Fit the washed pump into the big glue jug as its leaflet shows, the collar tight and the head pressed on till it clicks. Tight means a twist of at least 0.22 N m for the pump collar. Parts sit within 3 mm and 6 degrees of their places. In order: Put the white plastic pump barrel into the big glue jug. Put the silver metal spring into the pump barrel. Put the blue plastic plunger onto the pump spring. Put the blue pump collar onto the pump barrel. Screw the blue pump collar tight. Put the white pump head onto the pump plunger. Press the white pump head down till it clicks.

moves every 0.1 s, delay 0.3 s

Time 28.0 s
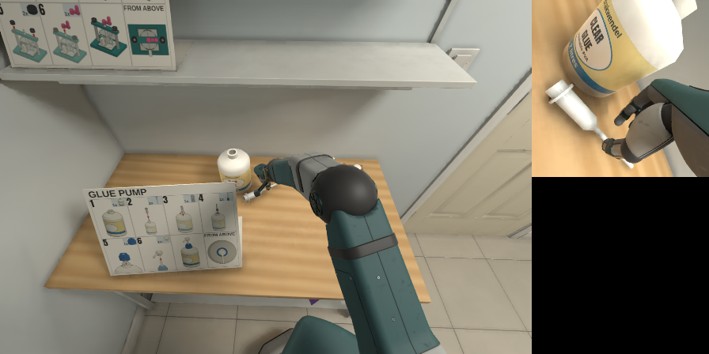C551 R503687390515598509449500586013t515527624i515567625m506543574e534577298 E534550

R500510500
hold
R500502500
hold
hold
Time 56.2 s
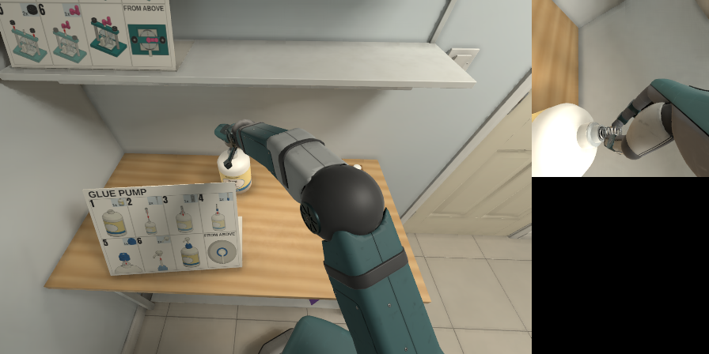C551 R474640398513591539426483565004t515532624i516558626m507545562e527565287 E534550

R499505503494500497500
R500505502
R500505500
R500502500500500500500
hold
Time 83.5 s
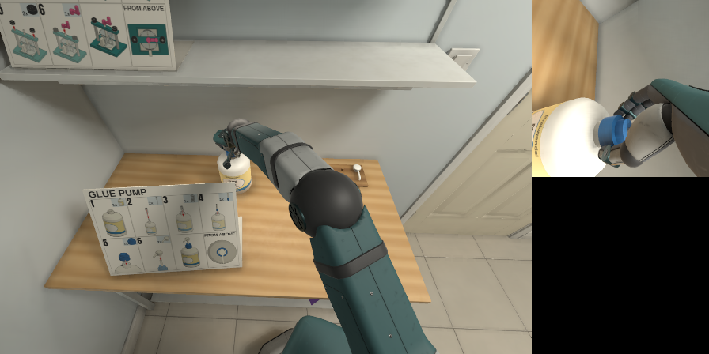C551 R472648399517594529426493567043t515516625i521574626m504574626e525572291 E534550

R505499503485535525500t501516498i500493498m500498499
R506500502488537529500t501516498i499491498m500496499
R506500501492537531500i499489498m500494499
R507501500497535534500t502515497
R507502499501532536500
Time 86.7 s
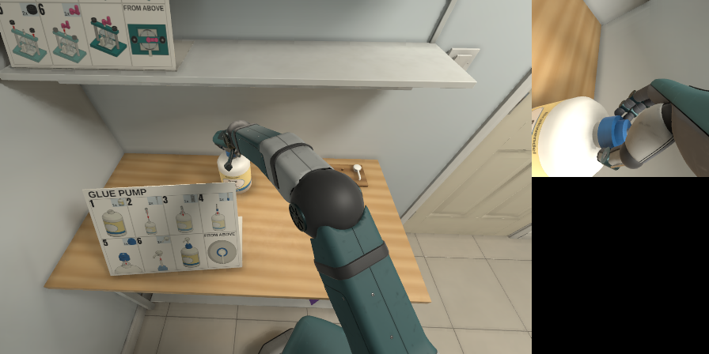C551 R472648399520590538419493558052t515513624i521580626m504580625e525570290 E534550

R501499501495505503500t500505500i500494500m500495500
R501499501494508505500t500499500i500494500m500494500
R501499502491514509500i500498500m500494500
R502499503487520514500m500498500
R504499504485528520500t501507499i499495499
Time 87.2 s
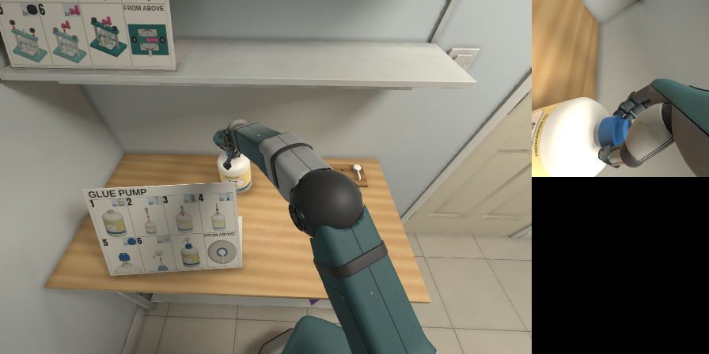C551 R472648399518593532423493563044t515516625i522575626m504576625e525572291 E534550

R505499504485535525500t501513498i499491498m500498498
R506500502488537529500t502516497i499488497m500495498
R506501501492537531500
R507501499496535534500t502515498m501495499
R507502498500532536500
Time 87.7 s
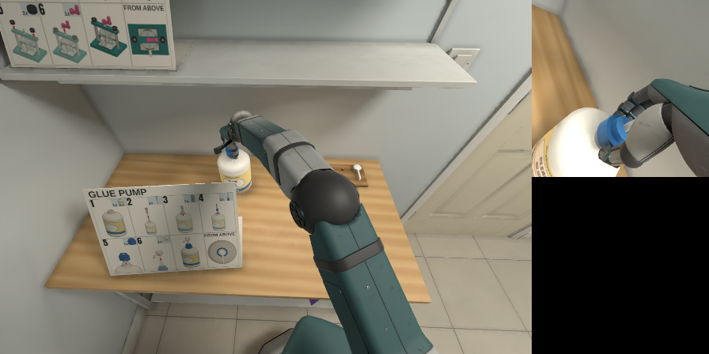C551 R473648399492600505465492593041t514517624i521572626m504573625e527573293 E534550

R506503497505527536500
R506503496507520532500
R504502497505511520500
hold
R501499499
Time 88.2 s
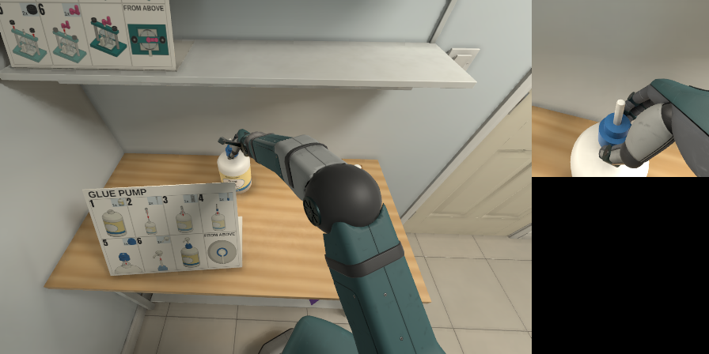C551 R474648399439576523527492596040t515518624i521573626m504573625e530566290 E534550

hold
Rt500511498i500491498m500497499
R501498499500499498500t500504500i500497500m500499500
R500497500499497495500t500499500i500501500m500501500
R499497501497493487500t500497500i500503500m500503500
R497496502495488479500t500495500i500505500m500505500
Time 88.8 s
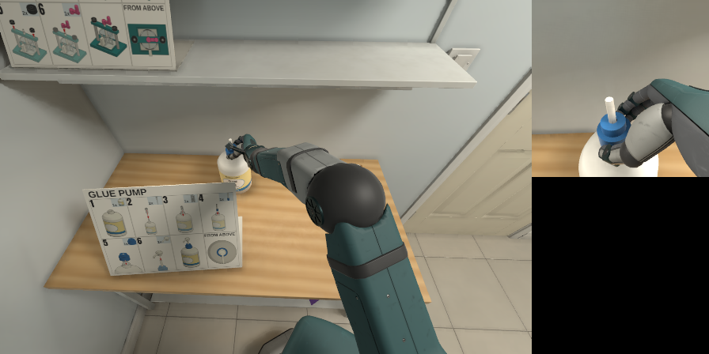C551 R474648399433568529533493594041t515517624i522573626m504573624e530566289 E534550

R495496502495480471500i500507500m500505501
R494497502497472465500t500498500i500504500
R494498501501467464500t500501500
R494498500505464466500m500501500
R494498498510462468500
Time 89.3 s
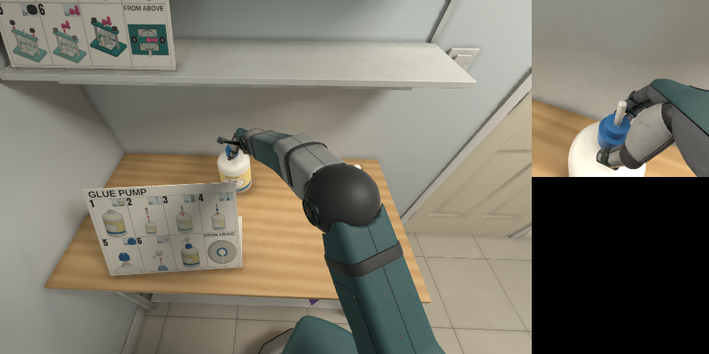C551 R473648399463593508501492600053t515512625i521580626m504579625e529570292 E534550

R495500497514462471500
R496501495519463473500
R497502494522466477500
R499500496515479486500
R500500499
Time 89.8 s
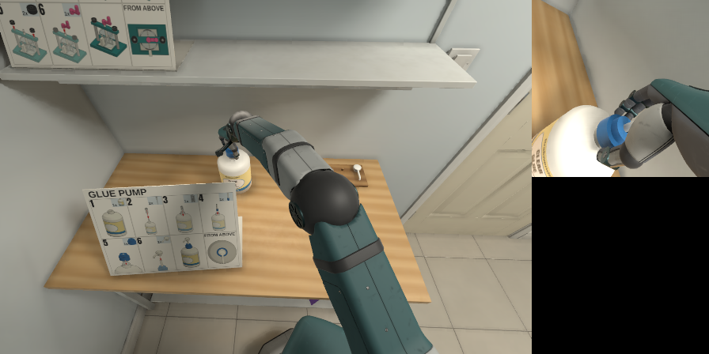C551 R473648399513597522432492573052t515513625i521580626m504580625e525573292 E534550

R500500500501499499500
R500501499500500500500
R500500499
R500500500t500505500i500494500m500495500
R500500501499501501500
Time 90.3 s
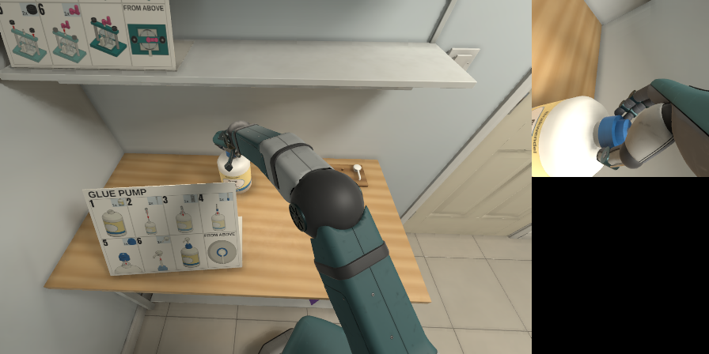C551 R473648398520590538419493558052t515514625i521580626m504580625e525570290 E534550

R500500500498503502500t500505500i500494500m500495500
R500499501496505503500t500499500i500493500m500495500
R500499502494508505500i500493500m500495500
R501499502490514509500t500504499i499497499m500499499
R503499503487521514500t501512498i499496498m500500499
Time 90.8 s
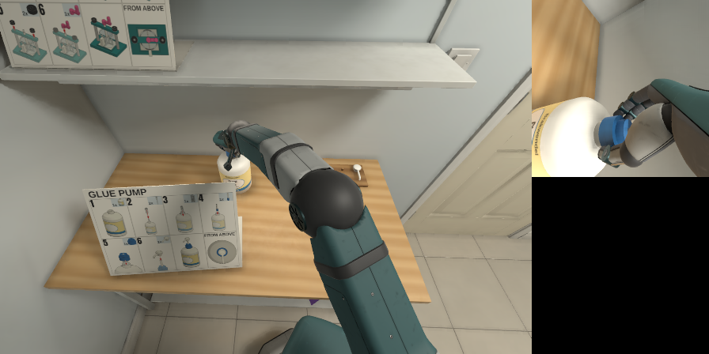C551 R472648399518592534422493562043t515516625i522574626m504575626e525571291 E534550

R505499504485528520500t501517498i499493498m500498499
R505499504485534525500t501515498i500491498m500496499
R506499503488537529500t501515498i500490498m500494499
R507500501492537532500
R507501500496535534500i499490498
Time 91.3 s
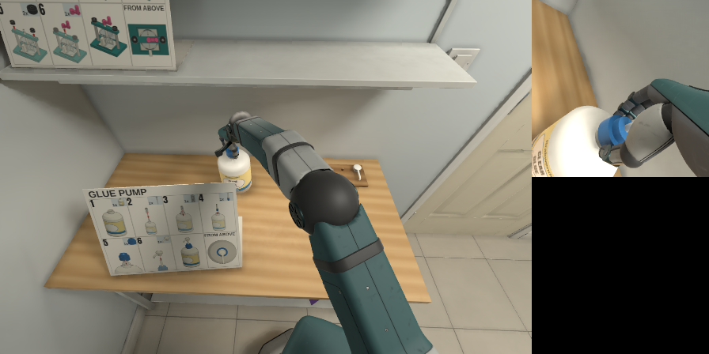C551 R473648399497600507458492590040t515518624i521573625m504574625e526574294 E534550

R507502498500532536500
R506503497505527536500
R505504496507520532500
R504502497505511520500
hold
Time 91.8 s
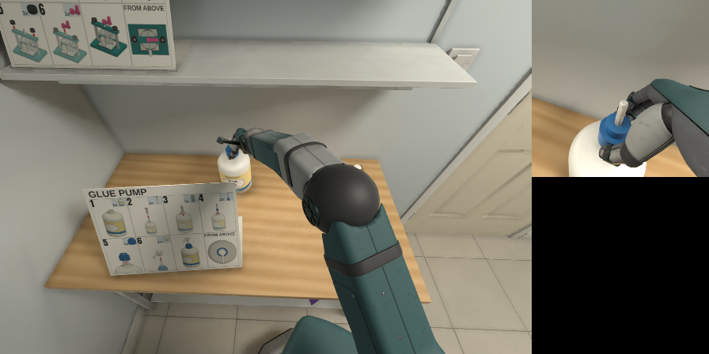C551 R474648399443580520523492597040t515518624i522573626m504573625e530567290 E534550

hold
hold
R501498500499499498500t500507499i499494499m500498500
R500498500498498495500t499500500i500501500m500499500
R499497501497493488500t500498500i500502500m500502500
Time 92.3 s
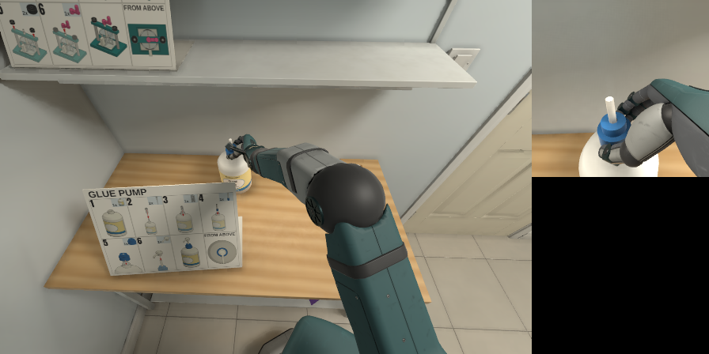C551 R474648399432568529533493594040t515518624i522573626m504573625e530566289 E534550

R497496501495488479500t500496500i500504500m500504500
R495496502495479470500t500495500i500507500m500507500
R494496503497472464500t500496500i500505500m500505500
R494497502501467464500t500499500
R494498499506464466500t500501500
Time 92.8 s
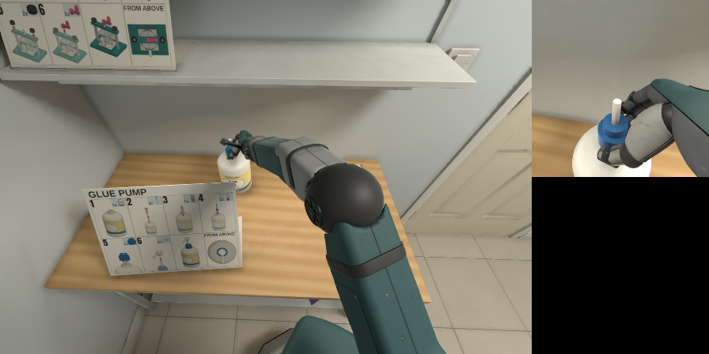C551 R473648399452587513513492599049t515514625i522578626m504578625e529568291 E534550

R494499497510462469500
R495500497514462471500
R496501496519463473500
R497502494522466476500i500499500
R498500496515479486500
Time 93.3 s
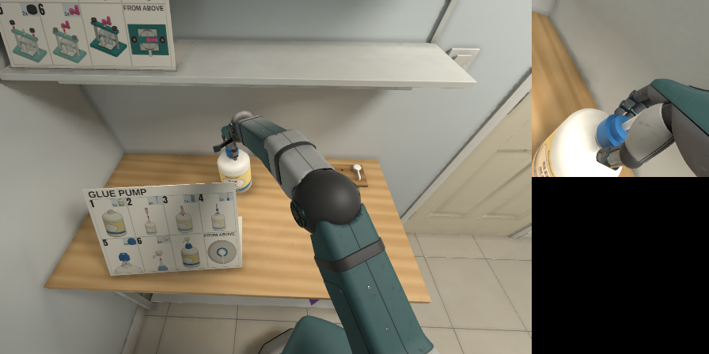C551 R473648399506599513444492583052t515513625i522581626m504580625e525574293 E534550

R500500498505493495500
hold
R500500500500500500500
R500500500
Rt500505500i500494500m500495500
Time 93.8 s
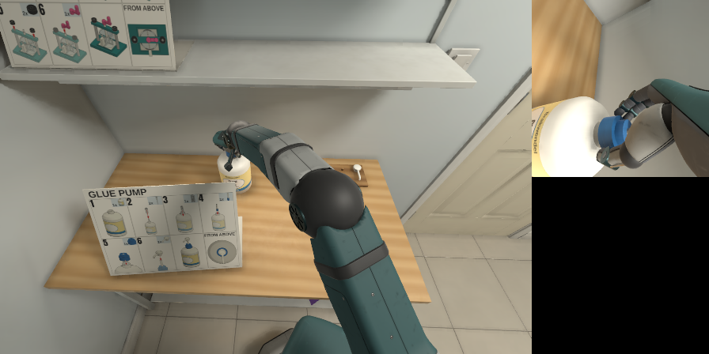C551 R472648399520590538419493558052t515513625i522580626m504580625e525570290 E534550

R500500500499501501500
R500499500498503502500t500505499i500494499m500495500
R500499501496505503500t500499499i500493499m500495500
R500499502494508505500t500499500i500498500m500495500
R501499502490514509500i499500500m500498500
R503499503487521514500t500507500i499498500m500500499
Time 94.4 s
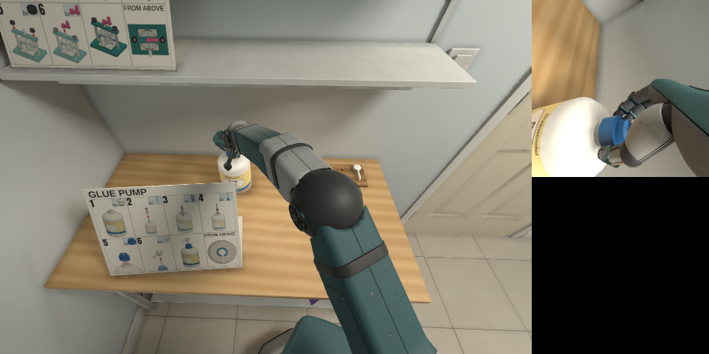C551 R472648399519592534422493562043t515516624i522574625m504575625e525571291 E534550

R504499504485528520500t501512499i499494499m500498499
R505499504485534525500t501516498i500490498m500496499
R506500502488537529500t501514498
R507501501492537532500t501515497i499489497m500494499
R507501499496535534500
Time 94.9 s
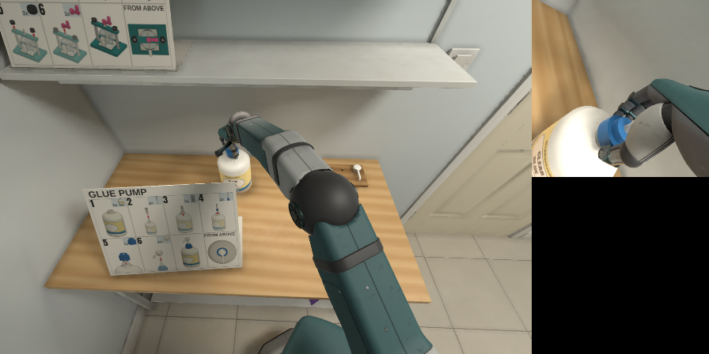C551 R473648399492600505465492593041t515517624i521573626m504573625e526574294 E534550

R507502498500532536500
R506503497505527536500
R506503496507520532500
R504502497505511519500
R502500498502504507500
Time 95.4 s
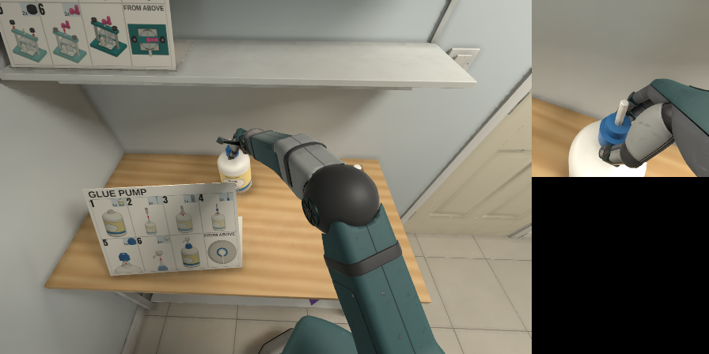C551 R474648399443580520523492597040t515517624i521573625m504572625e530567290 E534550

hold
R500499499500500500500
Rt501511499i500491499m500497500
R500499499499499498500t500504500i500497500m500499500
R499498500499497495500t500499500i500501500m500501500
R498497501497493487500t500497500i500503500m500503500
